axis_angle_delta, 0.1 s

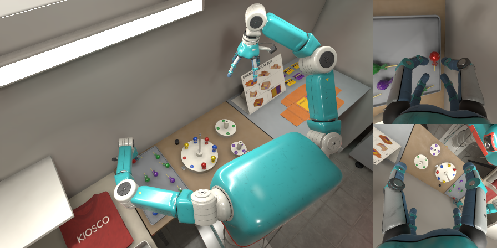R 402 -116 618, 0 0 -100, 0 100 0, 126, tips 0 -73 123, 72 0 123, 0 72 123, -72 0 123. L 564 459 83, 22 4 -98, 61 78 16, 38, tips 0 26 123, 26 0 123, 0 -25 124, -25 0 123. Base. Camera -134 410 1163, 56 -26 -79, -45 -89 -3

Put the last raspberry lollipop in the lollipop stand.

right position: 0.0 0.0 0.0
left position: 0.1 -0.1 -0.4; rotation: 0.06 -0.70 -0.71 0.3; gripper: 3.8; thumb: 0.0 0.0 0.0; index: 0.0 0.0 0.0; middle: 0.0 0.1 0.0; ring: 0.0 0.0 0.0
base: 0.0 0.0 0.0
